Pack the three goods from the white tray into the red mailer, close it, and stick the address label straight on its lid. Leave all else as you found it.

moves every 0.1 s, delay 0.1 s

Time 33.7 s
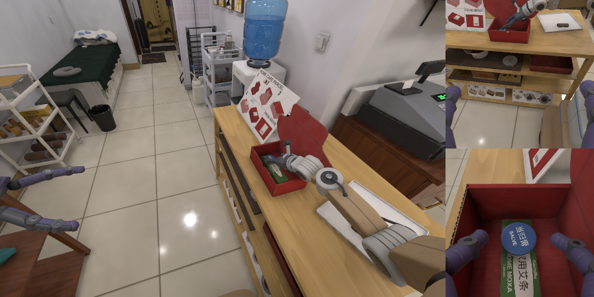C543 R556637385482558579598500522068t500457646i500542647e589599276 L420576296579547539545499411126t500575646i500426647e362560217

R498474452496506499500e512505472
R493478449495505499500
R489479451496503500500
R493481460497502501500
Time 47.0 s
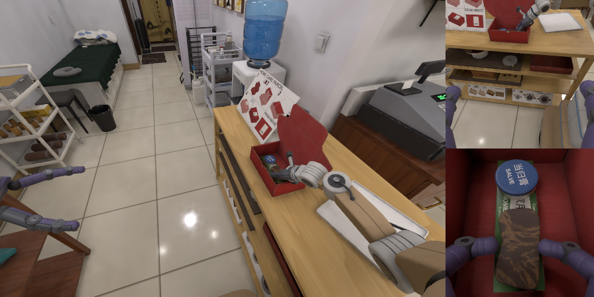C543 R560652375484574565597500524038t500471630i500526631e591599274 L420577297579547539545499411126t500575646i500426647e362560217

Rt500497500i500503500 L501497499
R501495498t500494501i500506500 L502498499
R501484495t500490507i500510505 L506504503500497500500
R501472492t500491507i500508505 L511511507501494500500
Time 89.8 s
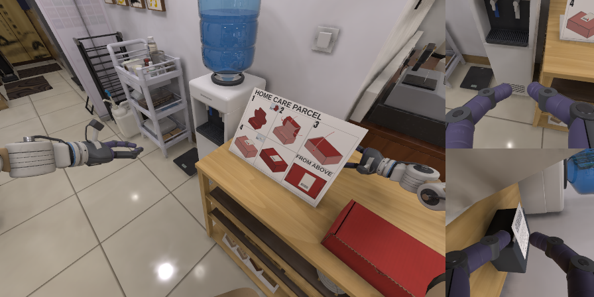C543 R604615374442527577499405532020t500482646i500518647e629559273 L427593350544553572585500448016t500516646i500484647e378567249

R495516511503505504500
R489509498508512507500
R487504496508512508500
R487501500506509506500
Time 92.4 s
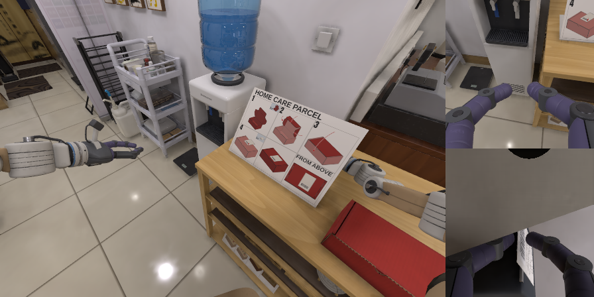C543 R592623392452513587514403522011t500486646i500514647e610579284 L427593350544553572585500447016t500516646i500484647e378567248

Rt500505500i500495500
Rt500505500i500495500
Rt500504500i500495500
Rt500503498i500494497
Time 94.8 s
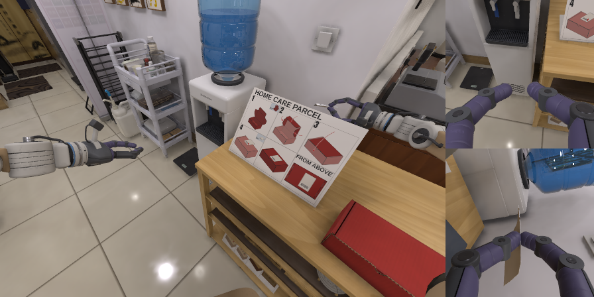C543 R601581398438513577512404526000t500495645i500506646e621554289 L427593349544553572585500447016t500516646i500484647e378567248

R475458491499491500500
R472464488499492500500
R480478491499495500500
R492491495
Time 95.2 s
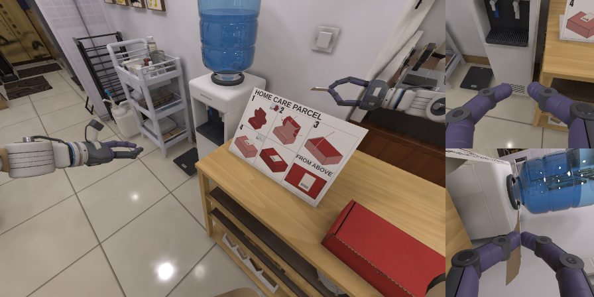C543 R592563396429514569509405529000t500495645i500506646e623545288 L427593349544553572585500447016t500516646i500484647e378567248

R498498498500499500500
hold
hold
hold
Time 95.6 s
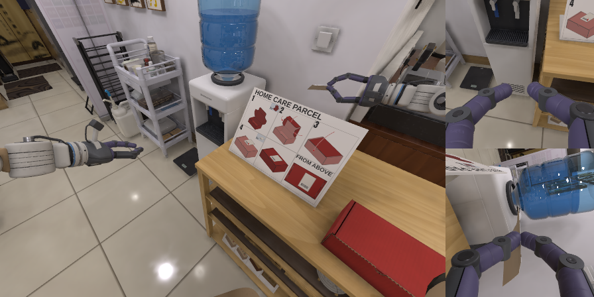C543 R590561395428515568508405529000t500495645i500506646e623544288 L427593349544553572585500447016t500516646i500484647e378567248

hold
R498498497
R497498497
hold
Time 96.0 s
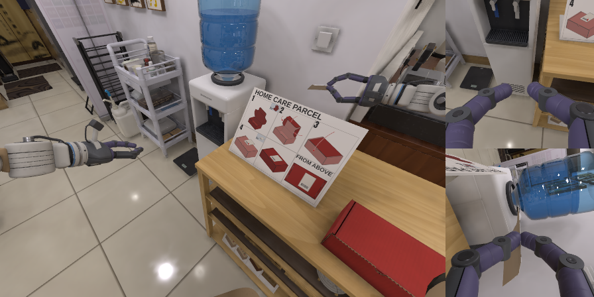C543 R590561395428515568508405529000t500495645i500506646e623544288 L427593349544553572585500447016t500516646i500484647e378567248

R499498498
hold
hold
R482489491500497500500
R465479485500493500500e504490496
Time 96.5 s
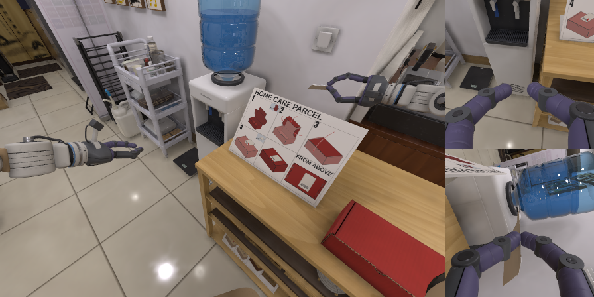C543 R589561395428515568508405529000t500495645i500506646e624544288 L427593349544553572585500447016t500516646i500484647e378567248

R458478481500492500500
R455481479500493500500
R455487479500493500500
R457490479500493500500
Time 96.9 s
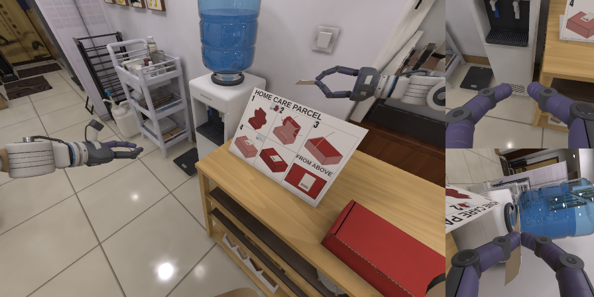C543 R573553388422515560505405530000t500495645i500506646e626541285 L427593349544553572585500447016t500516646i500484647e378567248

R455493478500493500500
R455495477500493500500
R456497477500494500500
R455499477500494500500
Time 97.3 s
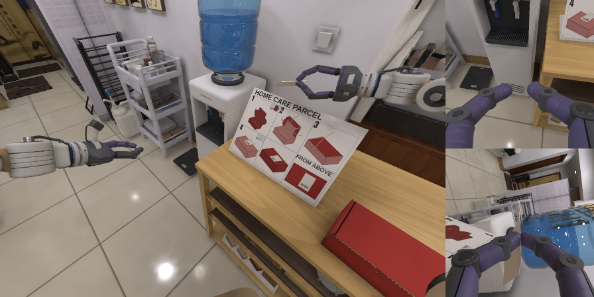C543 R554551379416515552502405531000t500495645i500506646e627541284 L427593350544553572585500447016t500516646i500484647e378567248

R456502476500494500500t500511495i500482490
R457504476500494500500
R456506475500494500500
R458509475501495500500
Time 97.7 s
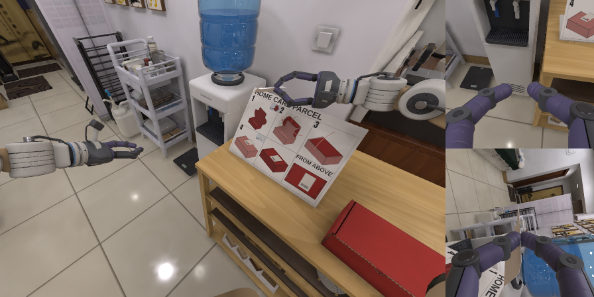C543 R535552369412515545499405531000t500495645i500506646e625543286 L427593350544553572585500447016t500516646i500484647e378567249

R458512474501495500500e490508512
R460514474500495500500e489507513
R461516474500495500500
R462519474500495500500
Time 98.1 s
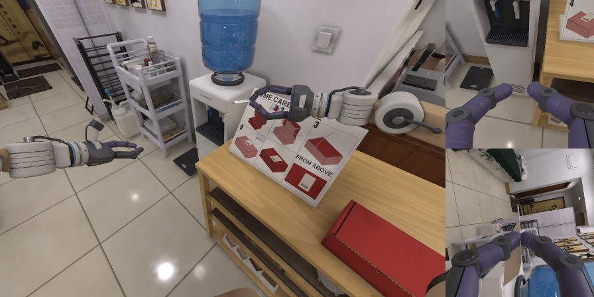C543 R517558358409515539497405531000t500495645i500506646e622546291 L427593350544553572585500447016t500516646i500484647e378567249

R464523473500496500500
R467525473500496500500
R471529473500496500500
R475532473500496500500
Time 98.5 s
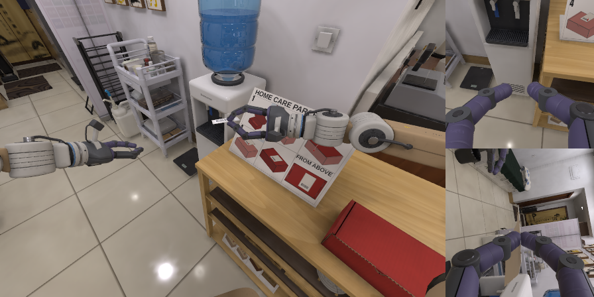C543 R502568347407515533495405530000t500495645i500506646e616553295 L427593349544553572585500447016t500516646i500484647e378567248

R479535474500497500500
R484537476500498500500
R490534479500498500500
R496527485e494513498
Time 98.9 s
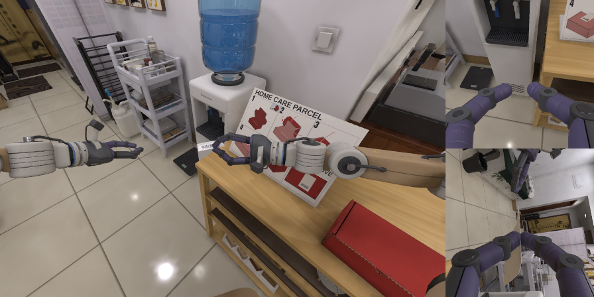C543 R492583336405515528494405530000t500495645i500506646e611563296 L427593349544553572585500447016t500516646i500484647e378567248

R498515492
R500504497
hold
hold
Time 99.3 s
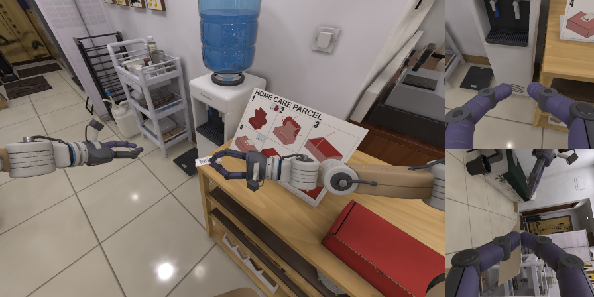C543 R491591333405515528493405530000t500495645i500506646e610567295 L427593350544553572585500447016t500516646i500484647e378567249

hold
hold
R501499499
hold
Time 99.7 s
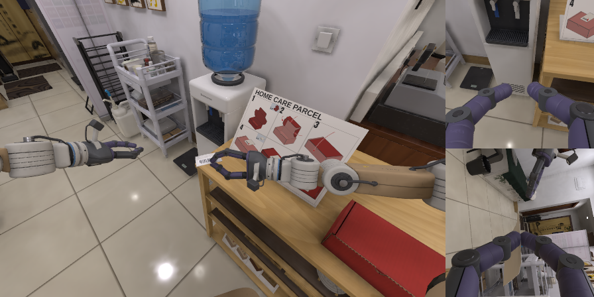C543 R491591333405515528493405530000t500495645i500506646e610567295 L427593350544553572585500447016t500516646i500484647e378567249

R501499499
hold
hold
L515497496500506500500
L531496494499512501500
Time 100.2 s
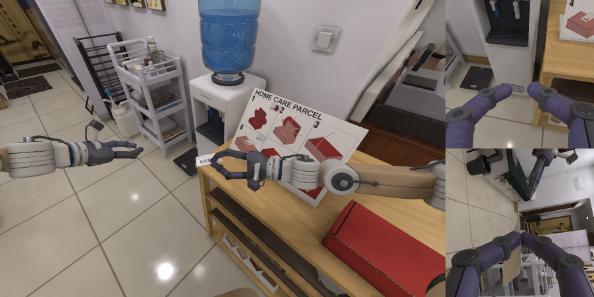C543 R492591333405515528493405530000t500495645i500506646e610566295 L427593350544553572585500447016t500516646i500484647e378567249

L545496493499517501500
R501499499500499500500 L550496492499520501500
L544496493499517501500
L533495494499512501500
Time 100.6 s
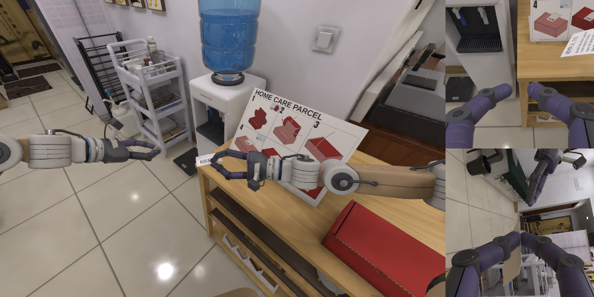C543 R492591333405515527493405530000t500495645i500506646e610566295 L445592347559555559571500429016t500516646i500484647e384565256

R499498499 L519496496499507501500
hold
hold
hold
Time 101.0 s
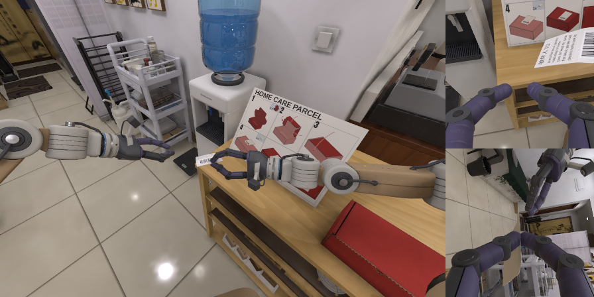C543 R491591333405515527493405530000t500495645i500506646e610566295 L454591346565556551562500421016t500516646i500484647e388563261

hold
hold
B500499493
B499498480
R501499499 B498497465
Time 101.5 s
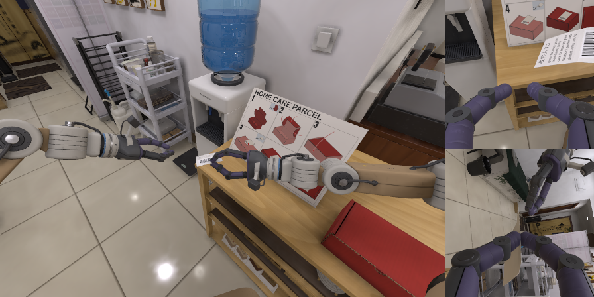C543 R492591333405515527493405530000t500495645i500506646e610566295 L454591346565556551562500421016t500516646i500484647e389563261

B497496452
B497495441
B496495434
B496494428
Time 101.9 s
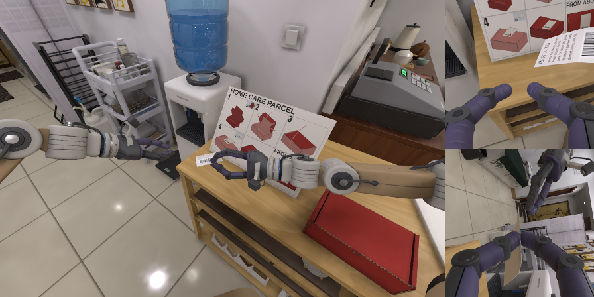C543 R492591333405515527493405530000t500495645i500506646e610566295 L454591346565556551562500421016t500516646i500484647e388563261

B496494427
B496494429
B496495433
B496495439
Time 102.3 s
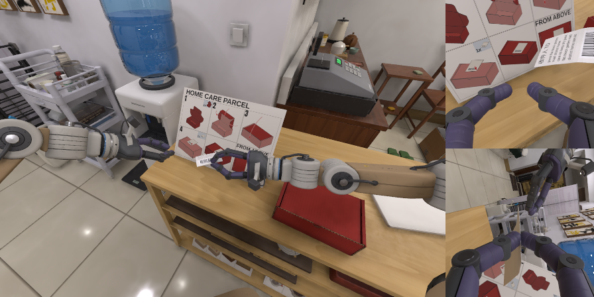C543 R492591333405515527493405530000t500495645i500506646e610566295 L454591346565556551562500421016t500516646i500484647e388563261

B497496450
B498497465
B499498479
B499499490
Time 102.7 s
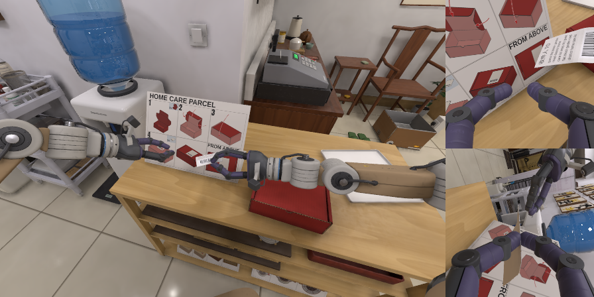C543 R491591333405515527493405530000t500495645i500506646e610566295 L454591346565557551562500421016t500516646i500484647e388563261

L499499498 B500499488
B500498477
B500496463
B500495450
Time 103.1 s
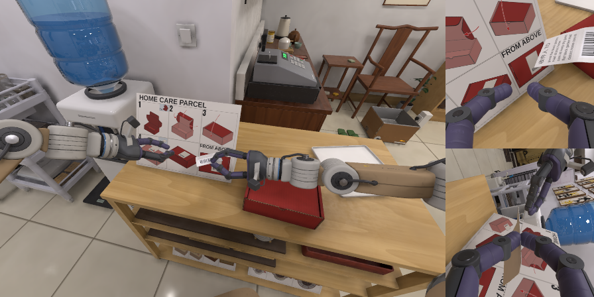C543 R492591333405516527493405530000t500495645i500506646e610566295 L454591346565556551562500422016t500516646i500484647e389563261

B499494440
B499493433
B499493427
B500493427
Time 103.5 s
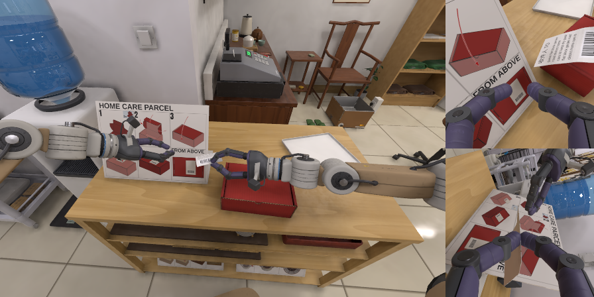C543 R492591333405515527493405530000t500495645i500506646e610566295 L454591345565556551562500421016t500516646i500484647e389563261

B500493429
B499493434
B499494444
B500496455
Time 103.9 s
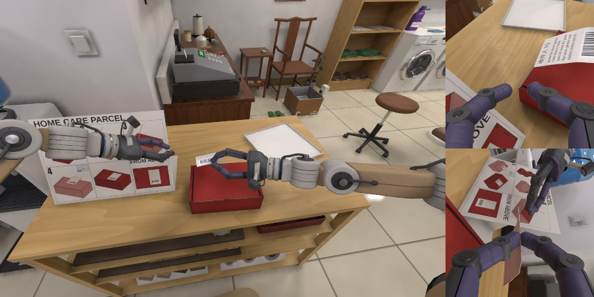C543 R492591333405515527493405530000t500495645i500506646e610566295 L454591345565556551562500421016t500516646i500484647e388563261

B500497468
B500498482
hold
hold
